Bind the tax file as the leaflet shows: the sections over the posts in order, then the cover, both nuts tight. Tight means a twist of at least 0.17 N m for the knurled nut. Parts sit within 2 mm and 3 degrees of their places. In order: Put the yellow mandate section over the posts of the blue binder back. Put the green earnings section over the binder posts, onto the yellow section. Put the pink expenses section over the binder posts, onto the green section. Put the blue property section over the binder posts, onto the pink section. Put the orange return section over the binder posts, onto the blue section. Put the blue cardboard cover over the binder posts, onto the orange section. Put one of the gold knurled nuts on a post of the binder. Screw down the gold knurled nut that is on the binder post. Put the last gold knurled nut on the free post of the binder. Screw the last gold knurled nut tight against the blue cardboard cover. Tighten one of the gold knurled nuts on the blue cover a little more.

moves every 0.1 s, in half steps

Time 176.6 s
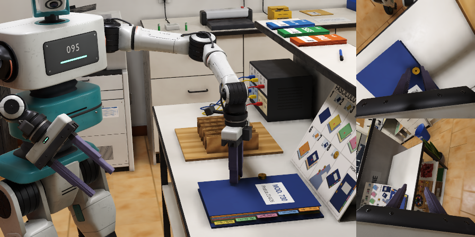C519 R454650560574565481433573488061e329603566 L539693650500600500529500596034e518606720

L501500502500392500500
L500500500500392500500
L500500500500392500500
L500500500500392500500
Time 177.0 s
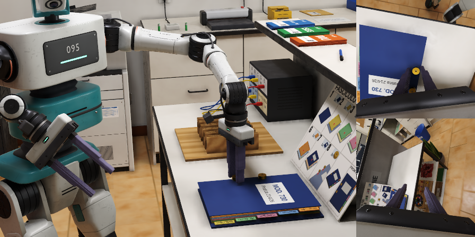C519 R454650560574565481433573488061e329603566 L539693650500600500448500586034e518607720

L500500500500392500500
L500500500500392500500
L500500500500392500500
L500500500500392500500e500496500
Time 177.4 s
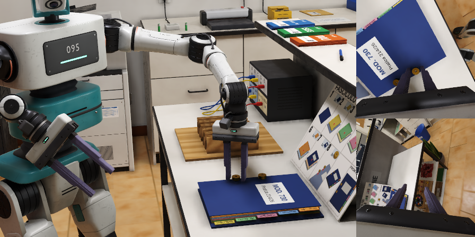C519 R454650560574565481433573488061e329603566 L539693650500600500402500520034e518608720

L500500500500392500500
L500500500500392500500
L500500500500392500500
L500500500500392500500
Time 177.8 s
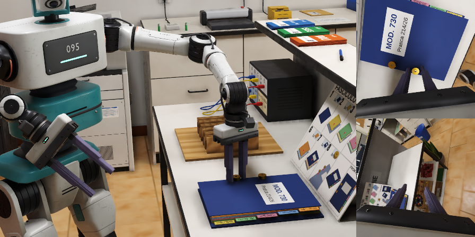C519 R454650560574565481433573489061e329602566 L539693650500600500419500441034e518608720

L500500500500392500500
L500500500500392500500
L500500500502392499500
L500500500502392499500
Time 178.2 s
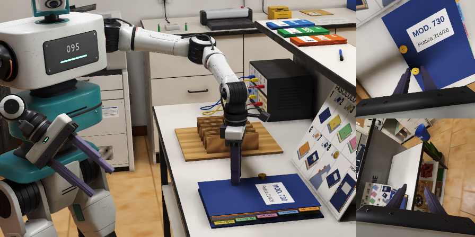C519 R454650560574565481433573488061e329602566 L539693650500600500489500401034e518609720

L500500500500392500500e501498502
L500500500500392500500
L500500500500392500500
L500500500500396500500
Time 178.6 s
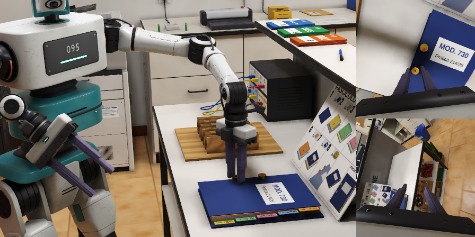C519 R454650560574565481433573488061e329602566 L539693650500600500566500425034e518609720

L500500500500410500500
L500500500500432500466
L498500501500464500500
L498500501500496500500
